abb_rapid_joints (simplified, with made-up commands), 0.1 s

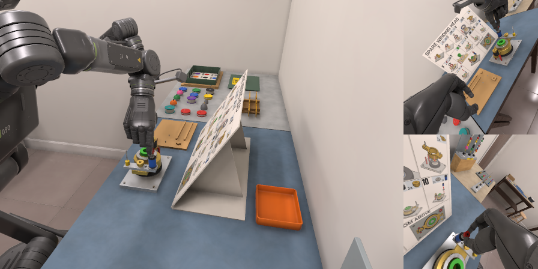R joints 133 5 -121 85 111 -102 152, 498 -82 129, 1 0 -100, 5 -100 0, 3, tips 16 34 124, 16 58 126, 6 45 62, -10 43 56, -22 42 51. L joints 86 74 -51 121 93 -79 11, 435 275 162, 0 1 -100, -81 58 0, 7, tips 15 -31 124, 15 -63 125, 7 -43 74, -10 -40 66, -21 -39 59. Torso joints 187. Base. Camera 619 -703 533, 2 87 -50, 100 -1 3
T_ROB_R: MoveAbsJ [133.3,4.7,-121.2,84.8,111.2,-102.5,151.9], v10, fine, tool0;
T_ROB_R: g_MoveTo 2.7;
T_ROB_R: Set_thumb [16.1,33.9,124.3];
T_ROB_R: Set_index [15.7,58.2,125.6];
T_ROB_R: Set_middle [6.4,45.0,62.4];
T_ROB_R: Set_ring [-9.9,42.7,55.5];
T_ROB_R: Set_little [-22.0,42.1,50.6];
T_ROB_L: MoveAbsJ [86.4,74.0,-50.9,120.8,93.4,-78.9,11.1], v10, fine, tool0;
T_ROB_L: g_MoveTo 7.1;
T_ROB_L: Set_thumb [15.4,-31.0,124.5];
T_ROB_L: Set_index [15.5,-62.9,125.3];
T_ROB_L: Set_middle [6.6,-43.3,73.8];
T_ROB_L: Set_ring [-10.0,-40.2,65.8];
T_ROB_L: Set_little [-21.4,-38.9,59.5];
Set_torso [187.2];
Set_base [0.0,0.0,0.0];

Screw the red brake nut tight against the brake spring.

T_ROB_R: MoveAbsJ [132.9,4.3,-121.4,83.4,112.2,-103.4,153.2], v60, fine, tool0;
T_ROB_R: g_MoveTo 3.5;
T_ROB_R: Set_thumb [16.1,33.0,124.4];
T_ROB_R: Set_index [15.7,59.2,125.6];
T_ROB_R: Set_ring [-10.1,42.6,55.7];
T_ROB_R: Set_little [-21.5,41.7,51.0];
T_ROB_L: g_MoveTo 7.3;
T_ROB_L: Set_thumb [15.3,-31.2,124.5];
T_ROB_L: Set_index [14.9,-63.6,125.2];
T_ROB_L: Set_middle [6.6,-43.3,73.7];
T_ROB_L: Set_ring [-10.1,-40.9,64.8];
T_ROB_L: Set_little [-21.0,-39.0,59.2];
